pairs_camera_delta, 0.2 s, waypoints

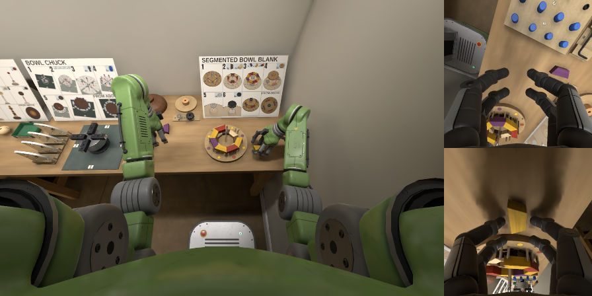R 170 -6 796, -41 43 81, -6 87 -49, 38, tips 18 -27 147, 18 27 147, -18 27 146, -18 -27 147. L -265 -46 694, 0 49 87, -40 -80 45, 28, tips 18 22 146, 18 -22 147, -18 -22 146, -18 21 146. Base. Head 0 60. Camera 717, 0 -49 -87

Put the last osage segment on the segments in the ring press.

R: position x=+0 y=+0 z=+0 grip=-3 thumb thumb_x=+0 thumb_y=+3 thumb_z=+0 index index_x=+0 index_y=-3 index_z=+0 middle middle_x=+0 middle_y=-2 middle_z=+0 ring ring_x=+0 ring_y=+3 ring_z=+0 | L: position x=+0 y=+0 z=+0 grip=+1 thumb thumb_x=+0 thumb_y=+0 thumb_z=+0 index index_x=+0 index_y=-1 index_z=+0 middle middle_x=+0 middle_y=+0 middle_z=+0 ring ring_x=+0 ring_y=-1 ring_z=+0 | base forward=+0 left=+0 turn_left=+0.0
